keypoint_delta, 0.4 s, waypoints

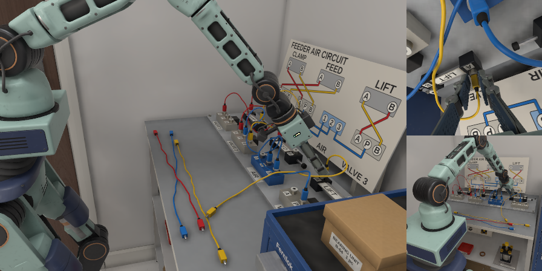R 327 430 720, 61 79 -1, 1 1 100, 20. Base. Camera 504, 1 43 90, 100 -2 0

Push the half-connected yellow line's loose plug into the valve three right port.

R463358485424542520405541518 B500500500
